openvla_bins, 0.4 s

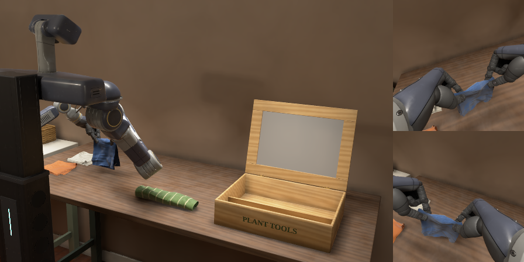R -398 56 1958, -42 80 42, 46 -22 86, 0, tips 16 39 125, 16 54 126, 6 45 63, -10 43 56, -22 42 51. L -483 43 1998, 39 92 2, -46 22 -86, 0, tips 16 -36 125, 18 -50 125, 7 -45 63, -10 -43 56, -22 -42 51. Base. Camera 1538, 2 -97 -25

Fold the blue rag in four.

128 128 128 128 128 128 0 128 128 128 128 128 128 128 128 128 128 128 128 128 128 128 128 128 128 128 128 128 0 128 128 128 128 128 128 128 128 128 128 128 128 128 128 128 128 128 128
